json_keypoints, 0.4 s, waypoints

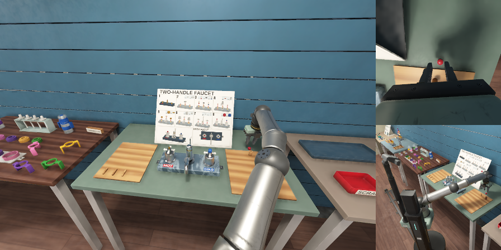R 349 -668 56, 14 -9 -99, -58 -81 -1, 30. Base. Camera 4 93 596, 68 -54 -49, -62 -79 0
{"arm": {"points": [332.1, -657.7, 174.2, 363.7, -647.9, 56.2, 334.5, -688.9, 55.7]}, "base": [0.0, 0.0, 0.000]}

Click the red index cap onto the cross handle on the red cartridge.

{"arm": {"points": [331.6, -662.3, 163.2, 363.4, -653.4, 45.1, 334.2, -694.4, 44.8]}, "base": [0.2, 0.1, 0.000]}
